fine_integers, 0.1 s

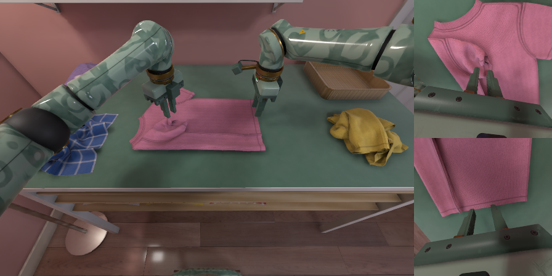R 612 -167 68, 0 0 -100, 100 0 0, 35. L 589 119 77, 1 0 -100, 81 -58 1, 18. Base. Head 0 52. Camera 180 0 456, 62 0 -78, 0 -100 0
61240,-16743,6824,22158,22247,24,3495,58939,11893,7691,27915,14326,107,1797,0,0,0,-9,9018

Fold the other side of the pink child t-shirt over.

61203,-16945,6455,22153,22247,26,3495,57604,11793,7224,28898,12217,92,1497,3,-15,0,-4,9014
